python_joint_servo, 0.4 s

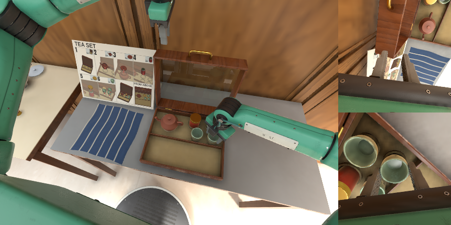R joints 87 45 -107 112 -99 73 -77, 513 -195 855, -1 0 -100, -56 -83 1, 53. L joints 107 21 -82 83 96 -103 -20, 637 62 1208, 14 2 -99, -98 -11 -14, 28. Torso joints 640. Base. Camera 193 -109 1507, 49 19 -85, 32 -95 -2
right.servo_j([1.515, 0.779, -1.873, 1.956, -1.734, 1.273, -1.346])
right.gripper.move(0.053)
left.servo_j([1.868, 0.363, -1.438, 1.445, 1.682, -1.789, -0.355])
left.gripper.move(0.028)
torso.move(0.640)
base.move(0.000, 0.000, 0.000)

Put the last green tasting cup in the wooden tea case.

right.servo_j([1.511, 0.777, -1.876, 1.952, -1.737, 1.268, -1.348])
right.gripper.move(0.068)
